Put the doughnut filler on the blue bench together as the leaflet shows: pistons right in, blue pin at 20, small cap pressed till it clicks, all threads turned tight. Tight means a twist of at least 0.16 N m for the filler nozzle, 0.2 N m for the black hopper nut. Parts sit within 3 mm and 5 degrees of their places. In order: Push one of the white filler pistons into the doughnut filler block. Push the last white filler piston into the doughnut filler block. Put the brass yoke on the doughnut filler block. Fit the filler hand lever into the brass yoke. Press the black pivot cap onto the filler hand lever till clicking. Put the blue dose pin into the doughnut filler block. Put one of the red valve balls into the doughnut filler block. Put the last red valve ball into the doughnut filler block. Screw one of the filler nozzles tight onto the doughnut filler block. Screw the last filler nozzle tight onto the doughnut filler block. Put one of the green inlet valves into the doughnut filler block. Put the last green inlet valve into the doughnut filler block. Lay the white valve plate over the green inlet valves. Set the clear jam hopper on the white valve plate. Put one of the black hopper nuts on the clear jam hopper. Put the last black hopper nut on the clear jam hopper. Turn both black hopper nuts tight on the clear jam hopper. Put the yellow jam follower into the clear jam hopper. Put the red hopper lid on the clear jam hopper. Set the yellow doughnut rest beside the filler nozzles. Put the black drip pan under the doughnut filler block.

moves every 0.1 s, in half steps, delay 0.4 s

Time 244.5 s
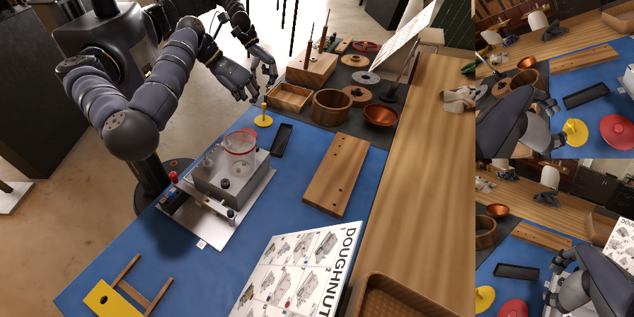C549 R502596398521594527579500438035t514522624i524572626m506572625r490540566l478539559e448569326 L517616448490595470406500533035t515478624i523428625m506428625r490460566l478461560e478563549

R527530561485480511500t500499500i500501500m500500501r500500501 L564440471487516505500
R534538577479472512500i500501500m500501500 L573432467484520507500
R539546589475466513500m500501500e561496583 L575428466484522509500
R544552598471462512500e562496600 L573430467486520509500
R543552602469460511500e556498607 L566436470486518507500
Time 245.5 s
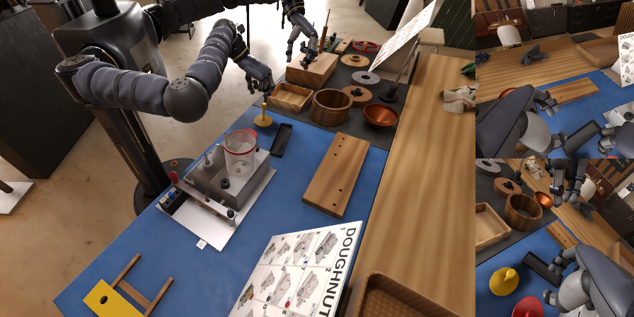C549 R514612428499600500596501473032t515523624i524570626m506571625r490540566l478539559e470569356 L546587434469585457418499558035t515478624i523428625m506428625r490460566l478461560e489562528

R501536504498496500500 L503496497500500500500
R500522502500498498500
hold
hold
L500500502
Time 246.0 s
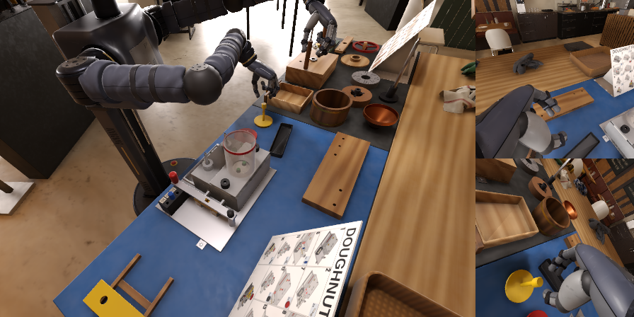C549 R520625441498598482600501493032t515523624i524570626m506571625r490540566l478539559e476572373 L554579430464582456422500563035t515478624i523428625m506428625r490460566l478461560e493561514

hold
hold
R500510498
R498520498
R498524500500500502500
R500524500
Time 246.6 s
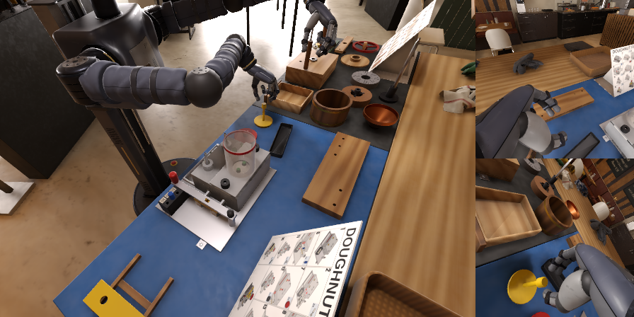C549 R520628442499598483600500494032t515523624i524570626m506571625r490540566l478539559e476574373 L554578430464582456422500563035t515478624i523428625m506428625r490460566l478461560e493561514

R500520500
R500516500
hold
R500502500t500503500i500495500m500496500
Rt500511500i500487500m500488500
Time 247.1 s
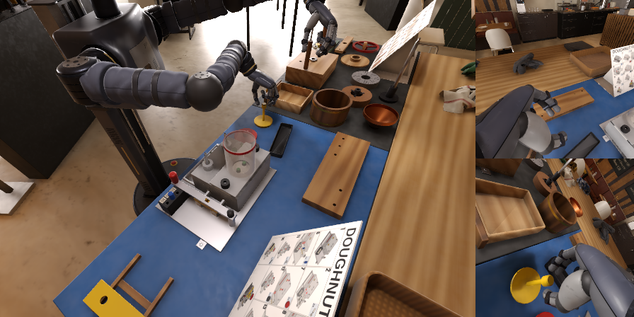C549 R520633441498598482600501494032t515523624i524570626m506571625r490540566l478539559e476576373 L554579430464582456422500563035t515478624i523428625m506428625r490460566l478461560e493561514

R500502500m500488500
Rt500510500m500494499
Rt500500499i499497499
Rt501505498i499495498m500498498r500500498l501500499
Rt502512496i498492497m500495498r500500497l501500497
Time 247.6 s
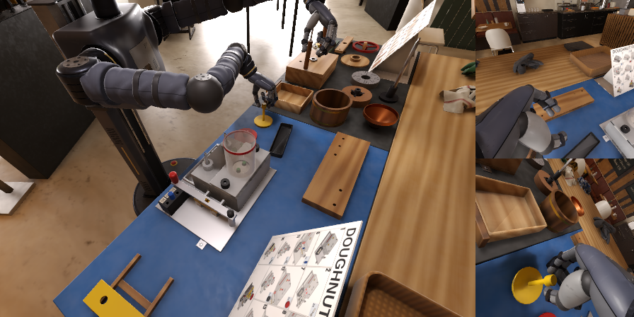C549 R520635441498598482600501494018t515529624i524562626m506563626r490540566l478539559e476578373 L554578430464582456422500563035t515478624i523428625m506428625r490460566l478461560e493561514

R500498500t502516495i498491497m500493497r500500497
R498494500r500500497l501500497
R498482500t502516495i499490497r500500497
R500468498t502510497i499492498m499496499r500500497l500500498e500476498
R498450491500498500500r500500497l500500498
R494434482500496500500l500500498
